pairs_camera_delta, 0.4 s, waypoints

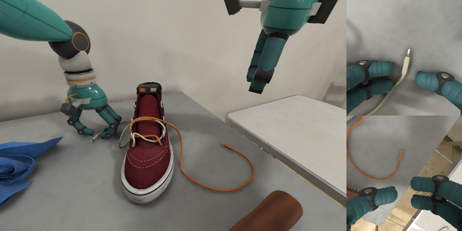R 147 -53 274, -2 76 65, 46 -57 68, 14, tips 0 -16 129, 12 15 131, -12 15 130. L -206 55 423, 0 87 50, -100 -3 5, 24, tips 0 21 129, 12 -20 130, -12 -20 131. Base. Head -12 30. Camera 1059, 0 -86 -50

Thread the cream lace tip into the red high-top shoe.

R: position x=+0 y=+0 z=+0 grip=-1 thumb thumb_x=+0 thumb_y=+0 thumb_z=+0 index index_x=+0 index_y=+0 index_z=+0 middle middle_x=+0 middle_y=-1 middle_z=+0 | L: position x=-1 y=+1 z=-2 rotation rx=+0.0 ry=+0.1 rz=+0.0 grip=+1 thumb thumb_x=+0 thumb_y=+0 thumb_z=+0 index index_x=+0 index_y=+0 index_z=+0 middle middle_x=+0 middle_y=-1 middle_z=+1 | base forward=+0 left=+0 turn_left=+0.0
